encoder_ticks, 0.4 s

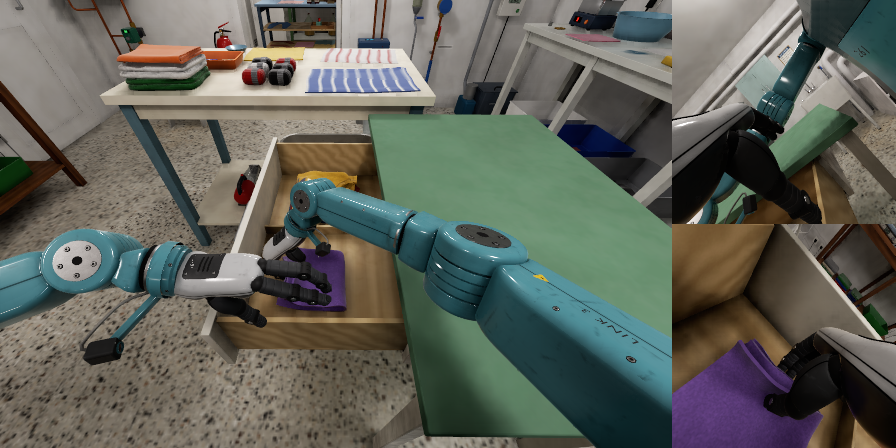R joints 85 -10 -84 41 90 -63 -50, 557 107 701, 1 -18 -98, -9 98 -18, 29, tips 15 25 125, 21 68 126, 4 69 125. L joints 63 65 -61 133 123 -32 -53, 372 64 892, 0 -61 -79, -3 79 -61, 96, tips 15 13 123, 21 -105 124, 4 -106 125. Torso joints 165. Base. Head 0 46. Camera 214 0 1218, 70 0 -72, 0 -100 0
3015,1931,1096,2518,3069,1332,1484,29,15,25,125,21,68,126,4,69,125,2766,2784,1359,3566,3447,1682,1442,96,15,13,123,21,-105,124,4,-106,125,165,0,0,2048,2049,2570

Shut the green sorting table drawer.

3019,1952,1128,2561,3082,1343,1489,28,15,25,125,21,69,125,4,69,125,2766,2785,1359,3567,3448,1682,1441,96,16,12,124,21,-106,124,4,-106,126,165,0,0,2048,2047,2569
